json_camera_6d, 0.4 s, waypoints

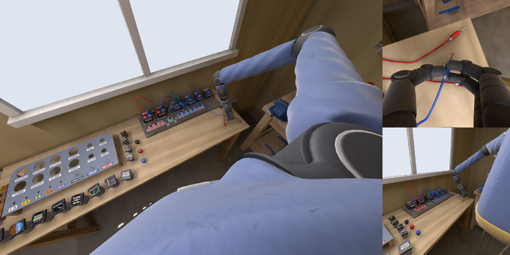R 317 -87 1046, 40 60 69, 3 75 -66, 3, tips 0 -14 158, 15 11 158, -15 14 160. Base. Head -24 57. Camera 869, 0 -55 -84
{"arm": {"position": [0.317, -0.087, 1.046], "rotation": [0.916, -0.283, -0.284, 0.026, 0.748, -0.663], "gripper": 0.003, "thumb": [0.000, -0.014, 0.158], "index": [0.015, 0.011, 0.158], "middle": [-0.015, 0.014, 0.160]}, "base": [0.000, 0.000, 0.000], "head": [-0.411, 0.988]}

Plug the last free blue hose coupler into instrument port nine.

{"arm": {"position": [0.290, -0.176, 1.001], "rotation": [0.989, -0.085, -0.121, -0.001, 0.813, -0.582], "gripper": 0.000, "thumb": [0.000, -0.006, 0.154], "index": [0.015, 0.013, 0.160], "middle": [-0.015, 0.004, 0.156]}, "base": [0.000, 0.000, 0.001], "head": [-0.409, 0.987]}
